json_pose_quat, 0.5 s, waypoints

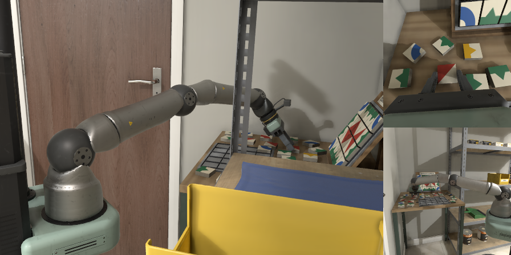R 861 -19 16, 42 -49 -76, -76 -65 -1, 47. Base. Camera -231 -885 443, 56 78 -27, 82 -58 3
{"arm": {"position": [0.861, -0.019, 0.016], "rotation": [0.141, 0.853, -0.392, 0.313], "gripper": 0.047}, "base": [0.000, 0.000, 0.000]}

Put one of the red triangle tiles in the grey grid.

{"arm": {"position": [0.851, -0.018, 0.045], "rotation": [0.140, 0.856, -0.391, 0.310], "gripper": 0.037}}
